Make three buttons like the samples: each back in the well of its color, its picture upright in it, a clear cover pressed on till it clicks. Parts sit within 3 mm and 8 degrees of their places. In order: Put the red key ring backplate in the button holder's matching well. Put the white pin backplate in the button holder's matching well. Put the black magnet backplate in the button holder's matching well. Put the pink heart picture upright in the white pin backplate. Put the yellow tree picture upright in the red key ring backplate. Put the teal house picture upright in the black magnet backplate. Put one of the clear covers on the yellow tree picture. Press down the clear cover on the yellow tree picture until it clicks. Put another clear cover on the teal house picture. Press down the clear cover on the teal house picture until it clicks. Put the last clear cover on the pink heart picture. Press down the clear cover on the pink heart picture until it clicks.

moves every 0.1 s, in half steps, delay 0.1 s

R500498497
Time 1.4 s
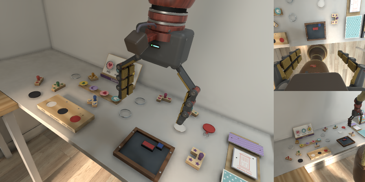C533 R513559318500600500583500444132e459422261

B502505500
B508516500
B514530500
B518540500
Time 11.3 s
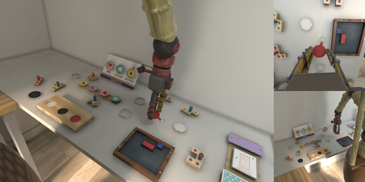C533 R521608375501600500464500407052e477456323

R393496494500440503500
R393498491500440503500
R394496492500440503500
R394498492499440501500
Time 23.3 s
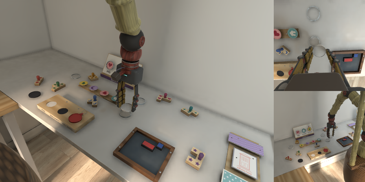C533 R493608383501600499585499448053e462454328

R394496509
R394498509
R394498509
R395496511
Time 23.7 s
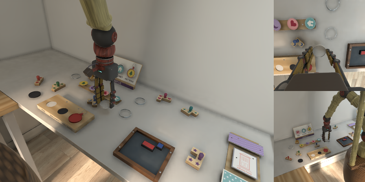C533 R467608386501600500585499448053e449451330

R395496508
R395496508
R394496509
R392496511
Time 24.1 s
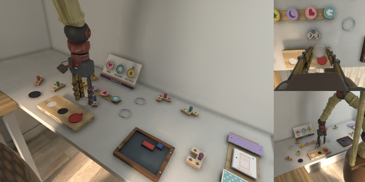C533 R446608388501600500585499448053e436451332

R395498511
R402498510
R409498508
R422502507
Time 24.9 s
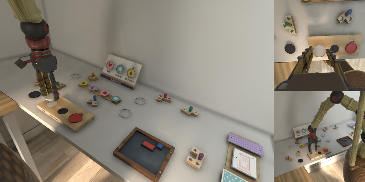C533 R412611392500600500585499448052e419454335

R500506497
hold
hold
hold
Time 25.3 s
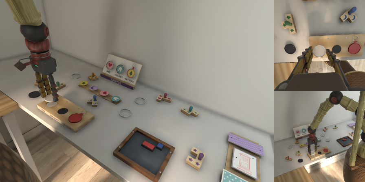C533 R412612393500600500585500448052e419455336

hold
hold
R503496497
hold
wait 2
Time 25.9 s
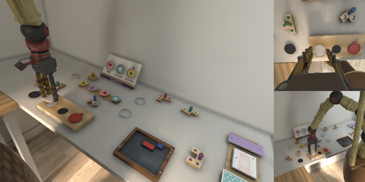C533 R412612393500600500585500448052e419454336

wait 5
R499502493
R497508491
R496514490
R496516493
R499514496
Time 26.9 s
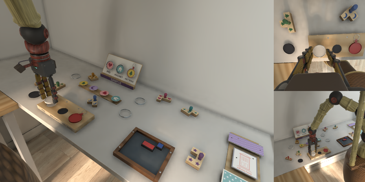C533 R412615391500600500585500448052e419456337

R500512497
R500510497
R500508497
R500502497
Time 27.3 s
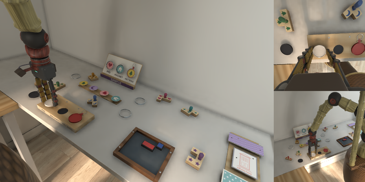C533 R411618391500600500585500448052e418459339

R500500497500500500510
R500500497
hold
hold
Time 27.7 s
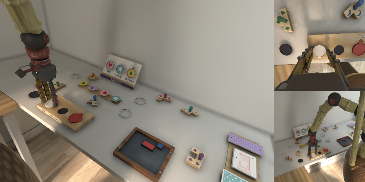C533 R411619391500600500585500448053e418459339

hold
hold
hold
hold
R501484499
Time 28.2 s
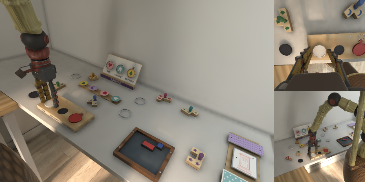C533 R411619391500600500585500448063e418459339

R499470499500500500503
R487454507
R473450515
R448458532
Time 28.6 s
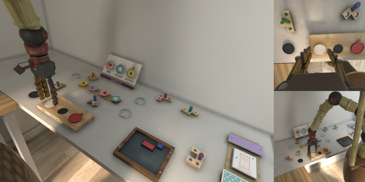C533 R409613392500600500585500448063e417454336

R426474547500500500500
R415488555
R416498554
R425510548
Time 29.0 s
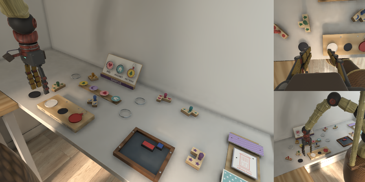C533 R394608403501600499585499448066e408458340

R436522540
R455532525
R476536512
R491528503
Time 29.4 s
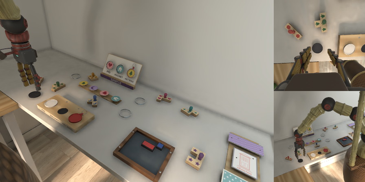C533 R381615411501600499585499448066e402467345

R499518499
R501508499
hold
hold
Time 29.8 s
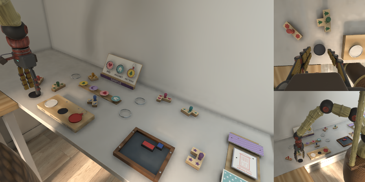C533 R381619412500600500585500448066e402469347

hold
hold
R499508496
R497518494
R499522496
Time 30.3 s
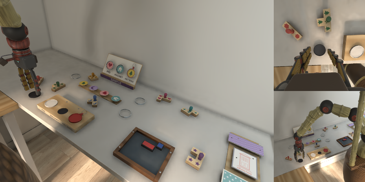C533 R380621412500600500585500448066e401471347

R500514497
R500508497
R500502497500500500483
R503498497
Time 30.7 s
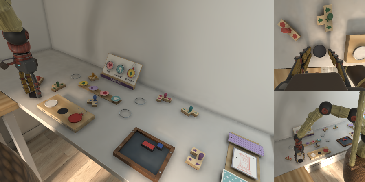C533 R380624412500600499585500448066e401473348

R503496497
hold
hold
hold
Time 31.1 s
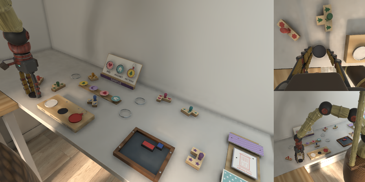C533 R380624412500600499585500448053e401473348

hold
R500484497
R503468497501500501495
R510444493
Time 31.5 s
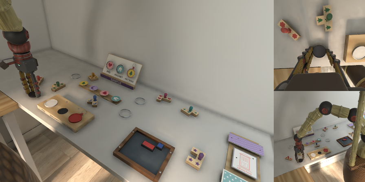C533 R381621412500600500585500448053e401471347

R522432485500500500500
R548436469
R575452452
R592472444
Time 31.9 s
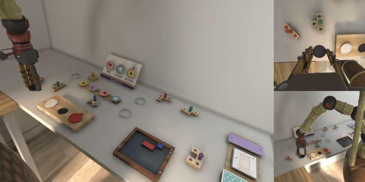C533 R390609405499600500585501448053e408459340

R597488442
R597498439
R595498441
R591498442
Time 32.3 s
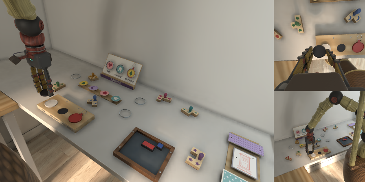C533 R411608393499600500585501448053e419452334

R584498446
R571502456
R556508466
R536512477
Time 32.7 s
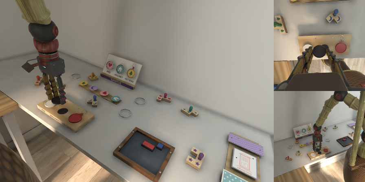C533 R427609383499600500585501448053e428450330

R519516485
R507512493
R503506497
hold
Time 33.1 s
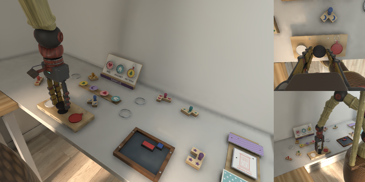C533 R429613382500600500585500448053e429451331

R500496497
hold
hold
hold
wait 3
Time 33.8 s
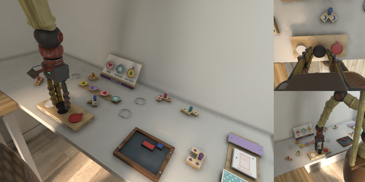C533 R429613382500600500585500448053e429451331

hold
R500504494
R497514491
R497518491
R499518496
R500514497
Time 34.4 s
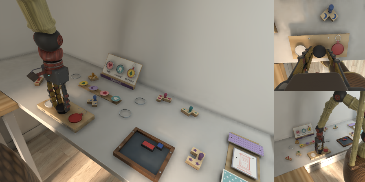C533 R429616381500600500585500448053e429454333

R502510496
R500506497
R500504497500500500510
hold
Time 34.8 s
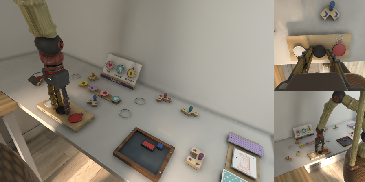C533 R429619381500600500585500448053e429456335

R500498497
hold
hold
hold
hold
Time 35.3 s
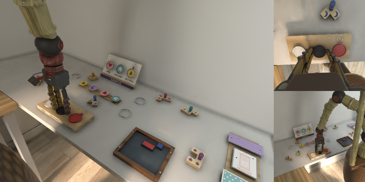C533 R429619381500600500585500448058e429456335

hold
hold
hold
R501484499
R503468500500502500495
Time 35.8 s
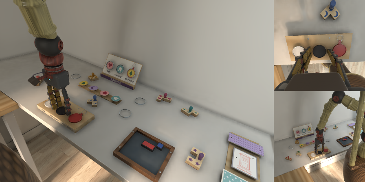C533 R429619381500600499585500448063e429455334

R512454510501508499500
R526448525501516499500
R548458551500526500500
R566474573500534500500
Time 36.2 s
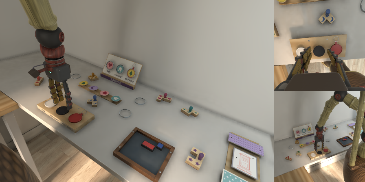C533 R432610385500600500580500441061e432451332

R574490582500538500500
R572496583500540500500
R571496582500538500500
R571496579501538499500
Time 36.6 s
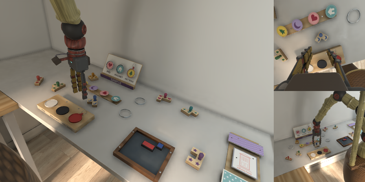C533 R448608403499600499560500420058e441458340

R567500574503538497500
R562506566503538497500
R551516554501538499500
R537526539503536500500
